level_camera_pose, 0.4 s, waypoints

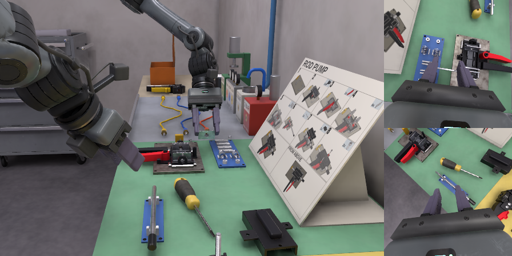R -115 244 588, 37 77 53, 82 0 -58, 36. L 41 317 967, 5 77 -64, -100 0 -8, 46. Base. Camera 388, 0 31 95, 100 0 0
R471561397537577553582500442036 L510579492505577436400500492046 B500500500

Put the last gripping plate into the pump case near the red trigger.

L498578473505577436400500492036
